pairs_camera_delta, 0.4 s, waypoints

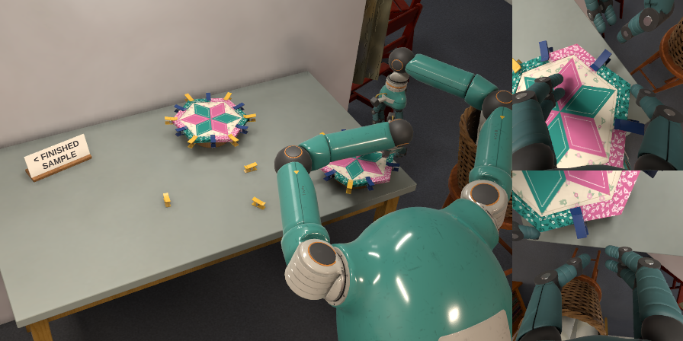R 390 -126 2107, -7 78 62, -58 -54 61, 21, tips 0 -19 145, 12 19 147, -12 18 146. L 355 -59 2039, -6 16 99, 98 21 3, 98, tips 0 58 146, 12 -57 147, -12 -57 146. Base. Camera 2182, 5 -74 -67

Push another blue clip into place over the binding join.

R: position x=-70 y=-23 z=+20 rotation rx=+2.8 ry=-10.9 rz=-10.6 grip=-1 thumb thumb_x=+0 thumb_y=+0 thumb_z=+0 index index_x=+0 index_y=+1 index_z=+0 middle middle_x=+0 middle_y=+0 middle_z=+0 | L: position x=-2 y=+7 z=+8 rotation rx=-1.0 ry=+1.4 rz=-1.8 grip=-2 thumb thumb_x=+0 thumb_y=+0 thumb_z=+0 index index_x=+0 index_y=+0 index_z=+0 middle middle_x=+0 middle_y=+5 middle_z=+2 | base forward=+1 left=+0 turn_left=+0.0
